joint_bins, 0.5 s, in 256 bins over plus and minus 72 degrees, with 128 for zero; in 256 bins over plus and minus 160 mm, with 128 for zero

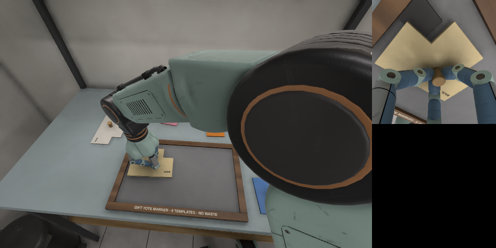R joints -37 16 98 -12 61 129, 384 262 28, -3 -8 -100, 7 -99 8, 7, tips 0 -8 140, 12 13 142, -8 6 142. Torso joints 82. Base. Camera 80 195 528, 67 -12 -73, -17 -99 0

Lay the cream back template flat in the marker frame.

127 128 129 126 127 131 0 128 128 128 128 128 128 128 128 128 128 128 128 128
